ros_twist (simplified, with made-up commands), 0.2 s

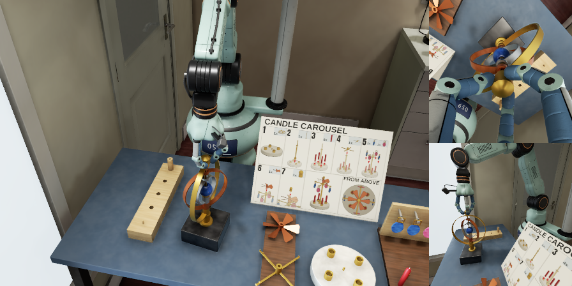R 496 24 1134, -1 1 -100, 12 -99 -1, 23, tips 0 -17 145, 22 1 145, -8 18 144. Base. Camera 1247 173 1769, -79 -13 -60, -17 98 1

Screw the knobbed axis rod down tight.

twist: {linear: {x: -0.003, y: 0.001, z: 0.012}, angular: {x: 0.03, y: 0.01, z: -0.02}}
gripper: {position: 0.025}
thumb: {thumb_x: 0.000, thumb_y: -0.060, thumb_z: 0.020}
index: {index_x: 0.081, index_y: 0.023, index_z: 0.025}
middle: {middle_x: -0.055, middle_y: 0.053, middle_z: 0.025}
cmd_vel: {linear: {x: 0.000, y: 0.000}, angular: {z: 0.00}}
